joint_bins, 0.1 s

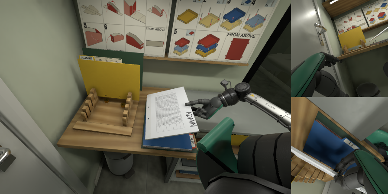R joints 127 130 -126 97 -59 75 -83, 314 -488 944, 67 74 -2, -6 2 -100, 2, tips 14 37 124, 23 53 125, 6 54 124, -10 43 56, -22 42 51. L joints -48 14 15 105 134 -62 -110, 218 199 780, 44 -68 -59, -62 25 -75, 96, tips 15 12 123, 21 -106 124, 4 -106 125, -13 -107 122, -28 -104 102. Torso joints 289. Base. Head -38 36. Camera 104 -54 1354, 59 -49 -64, -61 -79 5

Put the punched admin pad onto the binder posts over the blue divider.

133 130 121 121 134 129 119 0 128 128 128 128 128 128 128 128 128 128 128 128 128 128 128 128 128 128 128 128 128 128 255 128 128 128 128 128 128 128 128 128 128 128 128 128 128 128 128 128 128 128 128 128
